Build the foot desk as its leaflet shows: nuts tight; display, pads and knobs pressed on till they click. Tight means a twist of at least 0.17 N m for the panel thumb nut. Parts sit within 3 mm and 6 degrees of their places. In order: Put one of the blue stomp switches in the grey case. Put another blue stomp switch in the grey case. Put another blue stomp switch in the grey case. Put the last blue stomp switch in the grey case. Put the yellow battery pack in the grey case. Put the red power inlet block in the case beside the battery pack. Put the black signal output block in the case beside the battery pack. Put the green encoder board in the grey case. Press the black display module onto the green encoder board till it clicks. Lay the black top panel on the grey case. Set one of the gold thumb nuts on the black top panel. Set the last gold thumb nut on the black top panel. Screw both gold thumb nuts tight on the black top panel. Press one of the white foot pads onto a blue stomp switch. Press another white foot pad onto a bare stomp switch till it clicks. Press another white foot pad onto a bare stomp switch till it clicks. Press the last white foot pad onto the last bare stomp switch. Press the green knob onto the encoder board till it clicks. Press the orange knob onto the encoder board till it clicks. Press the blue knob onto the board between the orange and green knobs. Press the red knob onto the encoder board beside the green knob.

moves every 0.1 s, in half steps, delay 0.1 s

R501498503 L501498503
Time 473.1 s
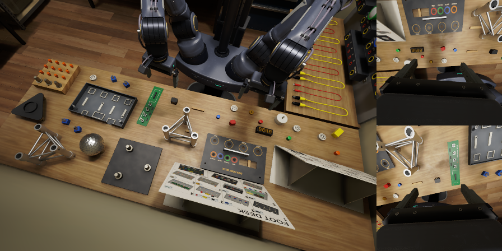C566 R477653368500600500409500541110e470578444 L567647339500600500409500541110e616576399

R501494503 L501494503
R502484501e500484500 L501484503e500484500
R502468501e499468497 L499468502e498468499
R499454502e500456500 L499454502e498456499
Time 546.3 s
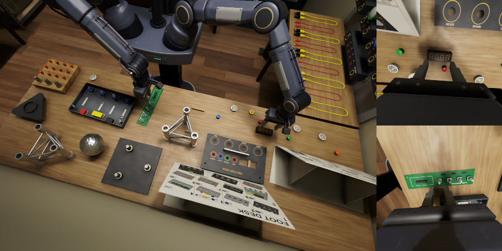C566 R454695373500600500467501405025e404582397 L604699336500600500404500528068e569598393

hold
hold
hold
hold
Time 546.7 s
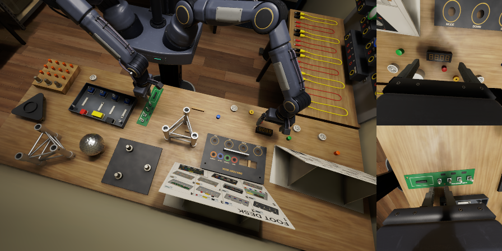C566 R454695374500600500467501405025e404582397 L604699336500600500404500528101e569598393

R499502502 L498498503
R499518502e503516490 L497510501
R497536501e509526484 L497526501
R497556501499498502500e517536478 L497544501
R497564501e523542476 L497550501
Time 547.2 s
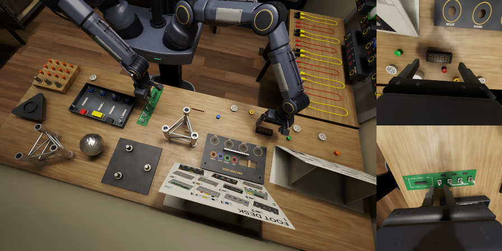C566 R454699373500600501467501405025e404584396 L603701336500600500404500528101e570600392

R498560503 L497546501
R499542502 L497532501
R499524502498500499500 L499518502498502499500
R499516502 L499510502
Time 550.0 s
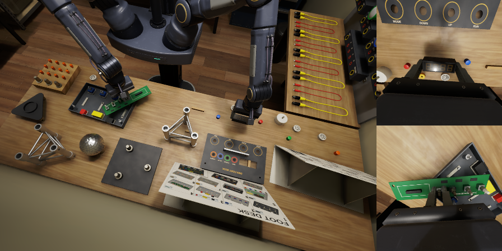C566 R423696371500600500409500458013e389575405 L563696346500600500405500530079e555575395

R402502495500572500500e455498518 L374494537500502500500
R404504495500568500500 L379494535
R412506494500564500500 L387494533
R430512498499552502500 L407494526
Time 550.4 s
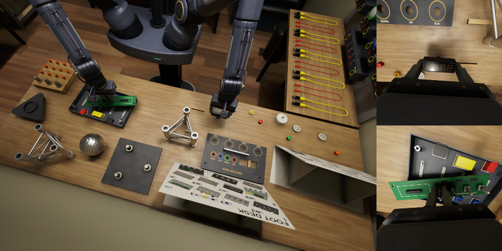C566 R405697370500600500400500502013e382574409 L541696353501600500405501531079e546570393

R450524499499536502500 L428494522
R470528499500522500500 L450496516499502502500
R487522499500510500500 L469498510
R496510503 L483498506
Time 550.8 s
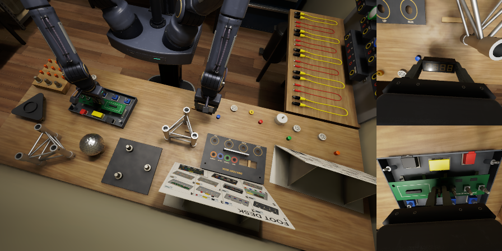C566 R394702369500600500405500531013e378577408 L524695357500600500405500531079e538567391

R501502503
R501500503500500500500
hold
hold
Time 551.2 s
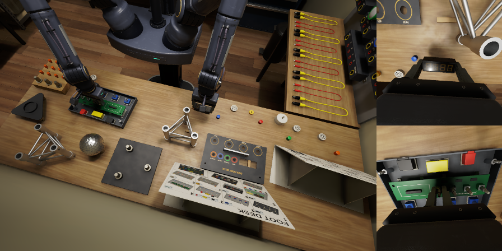C566 R393703369500600500405500532013e379578407 L523695358500600500405500532079e537566391

hold
hold
hold
L502500501
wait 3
R499498502
hold
hold
R500512500
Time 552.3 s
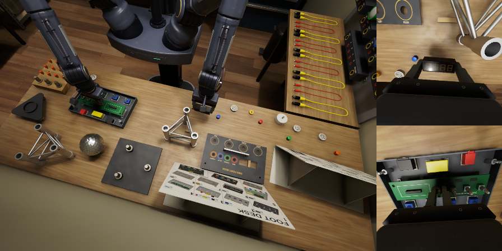C566 R393703369500600500405500532013e378578407 L523695358500600500405500532079e537567391

R501524498
R501524498
R500512500
R499506502
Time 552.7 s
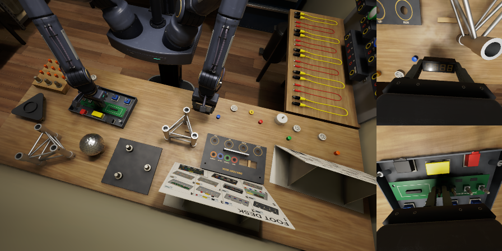C566 R394708369500600500405500532013e379581404 L523695358500600500405500532079e537567391

R499504502
hold
R499500502
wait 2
R499502502
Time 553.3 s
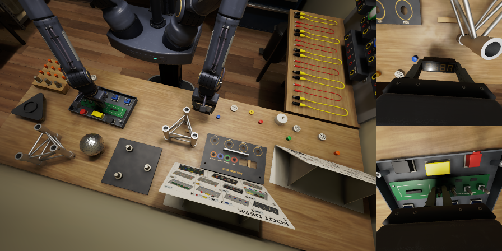C566 R394709369500600500405500531013e379581404 L523695358500600500405500532079e537567391

R499506502
R499508502
R499506502
hold
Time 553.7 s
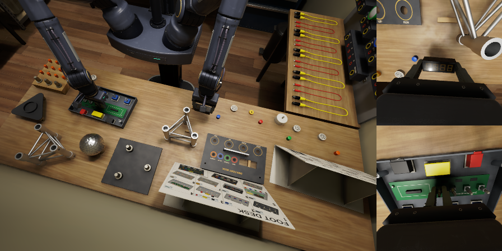C566 R393710369500600500405500531013e379583403 L523695358500600500405500532079e537567391

R501500503
hold
hold
R499500502500500500510
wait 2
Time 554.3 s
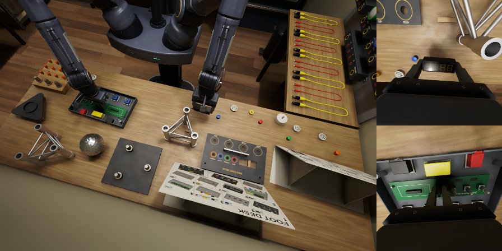C566 R394710369500600500405500532013e379583403 L523695358500600500405500532079e537567391

hold
R501486503 L491486504
R501464503 L475466504
R501436503 L457442503
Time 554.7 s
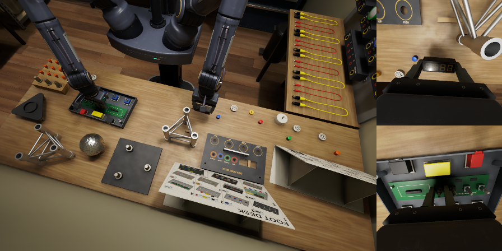C566 R393710369500600501405500532023e379582403 L523694358500600500405500531079e537566392

R498414503 L441420503
R486418524500496500500 L425410504
R468452560500494500500 L412414506
R451488587500492500500 L398440507e474484510
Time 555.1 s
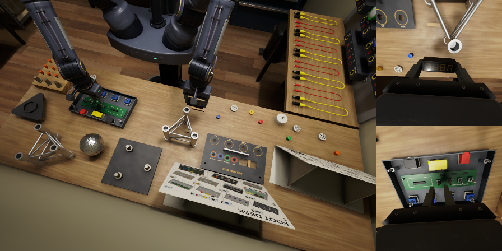C566 R393695370500600500405500531023e378572413 L511680358500600499405500531079e533558400

R444512599500490500500 L381478507e462504474
R447522599500490500500 L377514507
R447524599500490500500 L375530506502500501500
R450520598500490500500 L374534507
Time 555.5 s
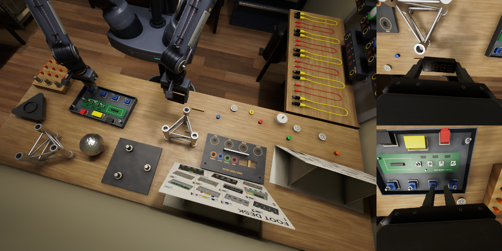C566 R382695389500600500403500524023e372567423 L488674359500600500405500531079e525557398

R454518591500492500500 L374534507
R461516574500492500500 L377534507
R468514560 L375536506
R478510543502496501500 L374536507
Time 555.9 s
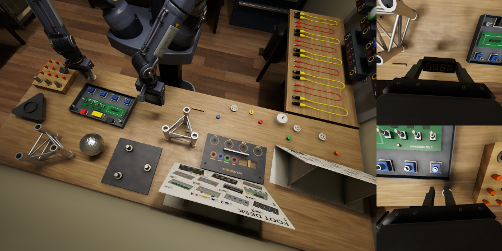C566 R372700409500600499402500517023e366566430 L459682361500600501405500531079e501566384

R488504525 L377534507
R495500513 L377534507e404552478
L377536507e406558484
L381536507e409560490
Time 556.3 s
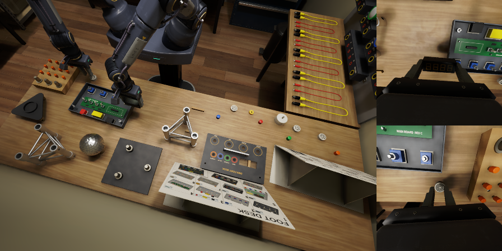C566 R369701414500600500401500516023e365566430 L433690362501600501405500531079e481576380

L391532506e417558497
L412532506e432554499
L442538504
L471536502
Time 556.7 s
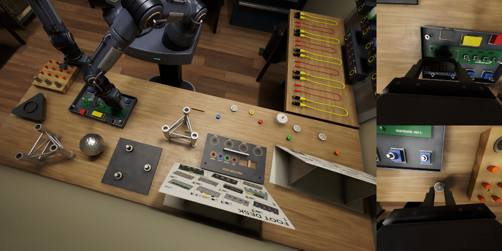C566 R369701414500600500401500516023e366566431 L413696363501600501405500531079e469585380

L488526500
L496512500
hold
hold
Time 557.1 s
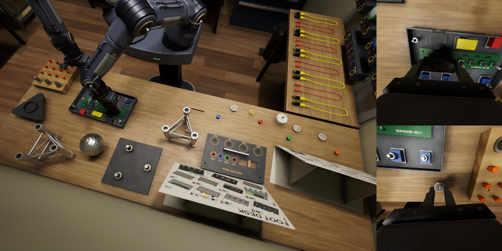C566 R369701414500600500401500516023e366566431 L409702363500600501405500531079e464590379

L503498502
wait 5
R504498500 L504498500
hold
hold
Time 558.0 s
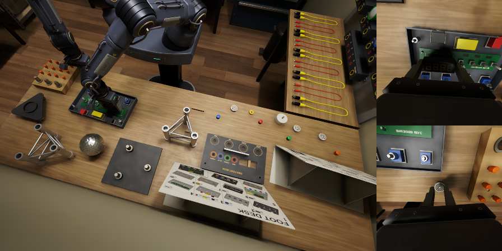C566 R370701414500600500401500516023e366566430 L409702363500600501405500531079e464590379

R503500502
hold
hold
hold
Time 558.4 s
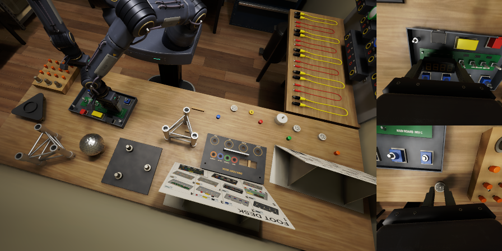C566 R370701414500600500401500516023e366566430 L409702363500600501405500531079e464590379

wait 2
L503514502497500501500
L503526502
L501524503497502501500
L500514500
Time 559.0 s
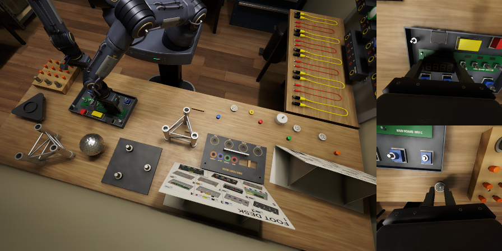C566 R370701414500600500401500516023e366566430 L409706363500600499405500531079e463591379

L502510501
L503508502
hold
hold
L503510502
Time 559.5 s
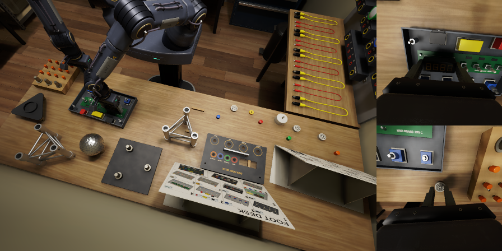C566 R370701414500600500401500516023e366566430 L409707363500600499405500532079e462592379

L503516502
L503518502
L503518502
L503514502
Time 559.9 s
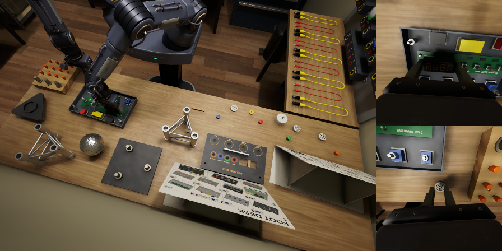C566 R370701414500600500401500516023e366566430 L409709363500600499405500532079e462593379

L503510502
L503504502
L503498502
L503494502
L503490502
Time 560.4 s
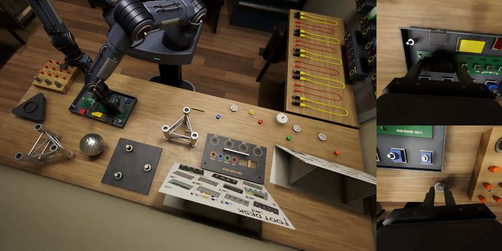C566 R370701413500600500401500516023e366566430 L409709363500600499405500532079e462593379

L502490501
hold
hold
hold
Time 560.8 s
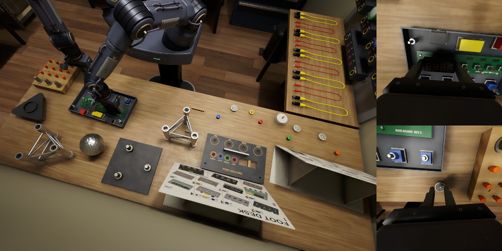C566 R370701414500600500401500516023e366566430 L409708363500600499405500532079e462592379

hold
L502502501
L502506501
hold
hold
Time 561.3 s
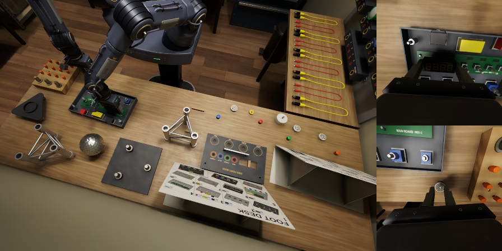C566 R370701414500600500401500516023e366566430 L409709363500600499405500532079e462593379

hold
L502498501500500500510
hold
hold
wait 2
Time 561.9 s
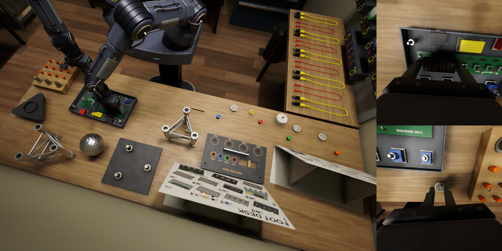C566 R370701414500600500401500516023e366566430 L409709363500600499405500532089e462593379

hold
L503486502
L503460502
R514498499 L507430499500502500500
R538498494 L519410495500504500500
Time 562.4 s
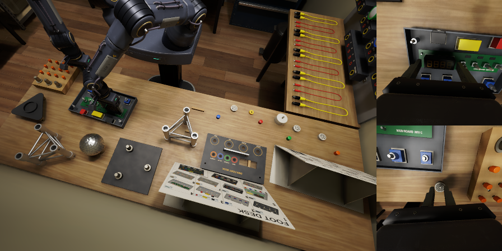C566 R370701413500600500401500516023e366566430 L409701363500600499405500533089e464588380

R568498485 L547410485500512500500
R591498477 L585434472500522500500e587454484
R609498474 L611454461500530500500
R615498471 L618466458503532499500
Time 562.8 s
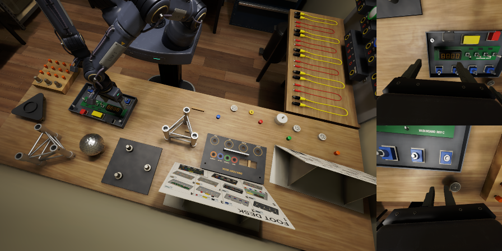C566 R387701409500600500401500516023e383565418 L425687358499600499411500545089e481577379

R620498471e600500460 L617466460501534498500
R621498472e595502470 L619466459501534498500
R620500471e587506480 L619466459500532500500
R621500469498498499500e580508485 L619466459500532500500
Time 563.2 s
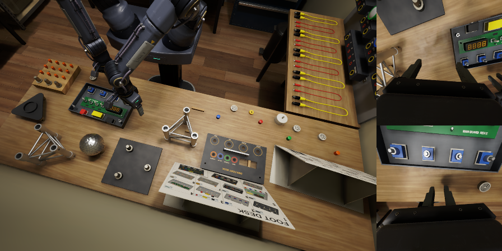C566 R412701402500600500401500516023e404565411 L449680349499600499424500565089e503572378

R619498473e570510489 L619470459500532500500
R619498473e565512491 L618476458501534498500
R617500472e560516490 L619486459501534498500
R618500470e558520491 L619492459501534498500
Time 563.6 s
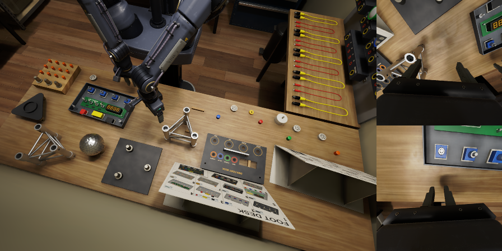C566 R437701396499600500401499516023e419567409 L474675339499600500442499582089e521570381

R611498473e553520491 L619496459498534499500
R606498475e551522492 L620498457498534499500
R587498480e541520493 L619498459500534500500
R568500485 L618498458500534500500
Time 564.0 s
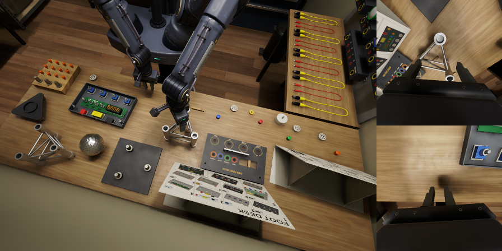C566 R459701390499600500401499516023e430572408 L499675330499600500464500593089e535572384

R547498490 L618502458499534497500
R526498494 L617512460499534497500
R513498498 L616526462500534500500
R504500500 L614538461500532500500
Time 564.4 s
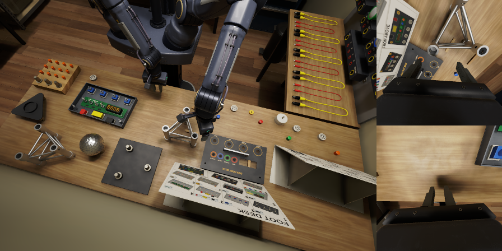C566 R466701388500600500401500516023e433573407 L524678321499600501488499599089e545578385

L611542461498532499500
L609544460498532499500
L608542462498530499500
L596538467498528499500
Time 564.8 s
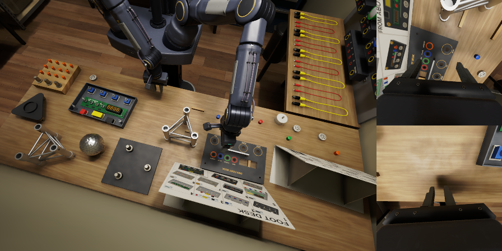C566 R466701388500600500401500516023e433574407 L547687312499600501510499600089e553591381

L585532472499524497500
L565524479499518497500
L545516486498512499500
L527510492498508499500
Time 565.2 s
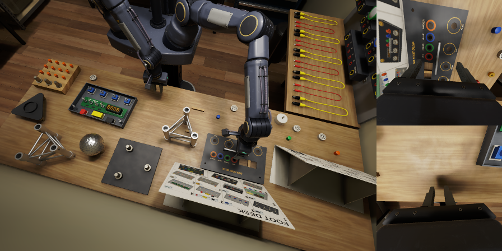C566 R466701388500600500401500516023e433573407 L560692307500600501523499597089e556600379

L512504495
hold
hold
hold
hold
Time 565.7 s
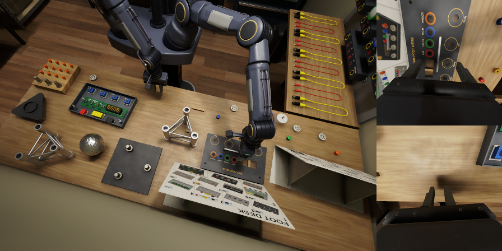C566 R466701388500600500401500516023e433573407 L563694306500600500525500597089e557603378

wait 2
L498496503
R496498503 L495496504
hold
R496500503 L496496503500502500500
hold
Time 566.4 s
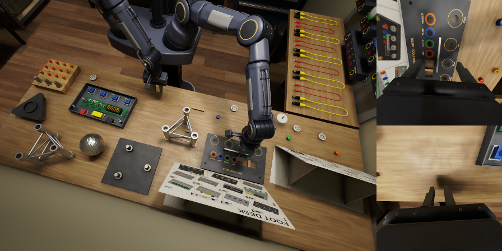C566 R466701388500600500401500516023e433573407 L563693306500600500525500597089e557602378

hold
L497512501500500500460
L497528501500500500460e505526496
L496544500500500500460
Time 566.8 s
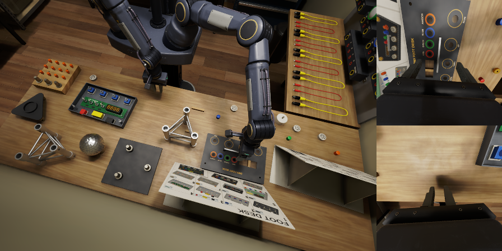C566 R466701388500600500401500516023e433573407 L562695306500600500526500597089e557604377

R499498502 L495550502499500502460
L496544503498500499464
L498530503498500499500
L496518503
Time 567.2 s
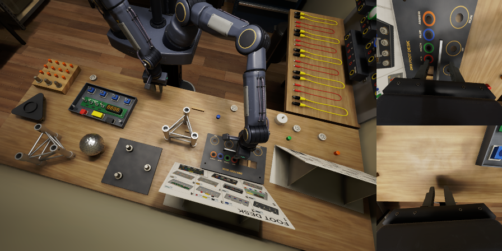C566 R466701388500600500401500516023e433573407 L562705306500600500526500597048e557610376

L499512502
hold
hold
hold
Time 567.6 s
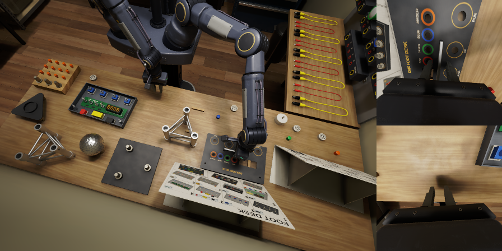C566 R466701388500600500401500516023e433573407 L562707306500600500526500597034e557611376

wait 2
L497498501500500500466
hold
L498498503
hold
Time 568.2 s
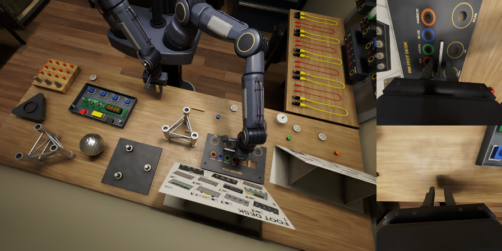C566 R466701388500600500401500516023e433573407 L562707306500600500526500597015e557611376

hold
L499496502
R485498506 L499482502
R464496512 L499458502
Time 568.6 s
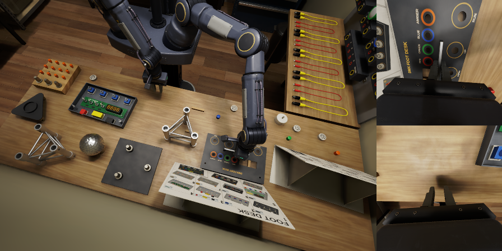C566 R465701388500600500401500516023e433573407 L562707306500600500526500597008e557611376

R435494518 L494426503
R410490525 L487398507
R394490530 L481382510
R383490533 L475372511
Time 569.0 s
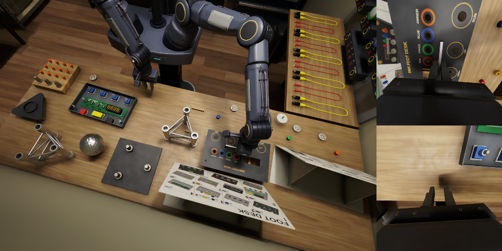C566 R448699393500600500401500515023e424568409 L560688307500600500526500597008e556598379

R383490533 L466380515500502500500
R383490533 L454388520
R383490533 L431418530e486442529
R380490534 L404456540
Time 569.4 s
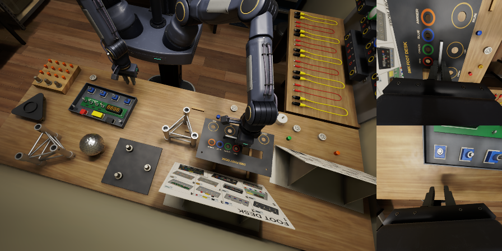C566 R424697399500600500401500515023e409563413 L550667311500600500527500596008e553584386

R380490534 L390488548
R380490534e400490535 L382500551499502502500
R380488534 L381500553
R380488534 L381500553
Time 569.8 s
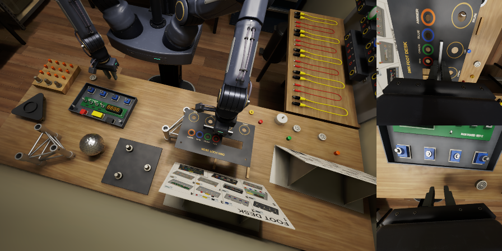C566 R400695406500600500401501515023e388561421 L527667321500600500527500596008e548575390

R378490533 L379500552500502500500
R381492532 L382502551
R381490532 L382500551
R380488534500502500500 L382500551499502502500
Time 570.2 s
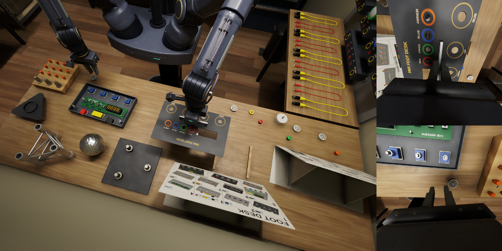C566 R375694412500600500401500515023e369560436 L503667331501600500528500596008e540570389

R379488535 L382502551e461498480
R382490535 L385502550
R381490532 L385502550502502501500
R381490532 L385500550
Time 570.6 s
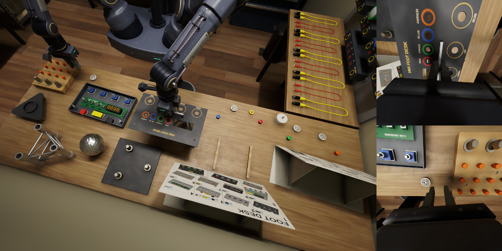C566 R350691419501600500401501516023e359562452 L479668341500600500529500596008e531570385

R388490531 L387502551
R399492528 L387502551499502502500
R416492524 L388502549
R434494520 L388504549499502502500
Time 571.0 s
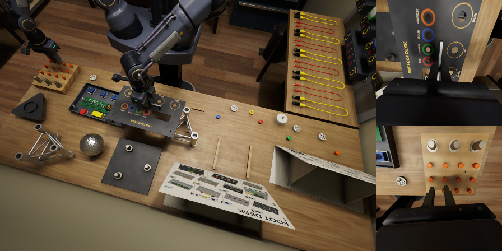C566 R329690425501600500401501516023e353565459 L454670352500600500529500596008e516571380

R453494515 L390512548e418522475
R472496509 L390526548
R488496505 L391536547499502502500
R497498501 L396540547
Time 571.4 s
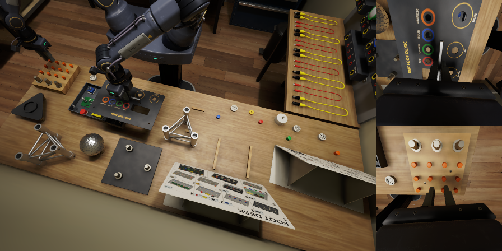C566 R321689427501600500401501516023e351566461 L431675362500600500530500595008e497576375

L396542547499502502500
L397542545
R503498502 L400542543499502502500
L409538540
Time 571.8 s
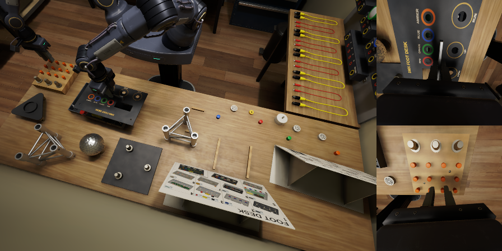C566 R321689427500600500401500516023e352566461 L409685371500600500531500595008e476585376

L426534534
L445530524e448540507
L464524514
L482516508
